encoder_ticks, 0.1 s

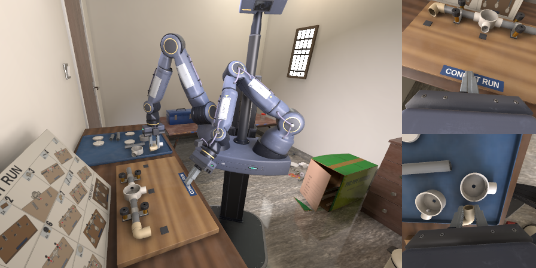R joints 29 10 -59 130 18 25 -145, 90 -475 38, 0 0 -100, -70 72 0, 25. L joints -94 75 -44 115 -33 -24 70, 351 -202 35, 50 -46 -73, -67 -74 1, 0. Torso joints 532. Base. Camera 938 -38 478, -91 -19 -36, -22 98 4
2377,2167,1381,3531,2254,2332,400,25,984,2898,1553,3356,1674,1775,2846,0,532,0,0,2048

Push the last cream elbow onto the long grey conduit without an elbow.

2219,2034,1289,3523,1965,2403,684,0,1002,2903,1575,3351,1654,1793,2850,0,531,0,0,2048
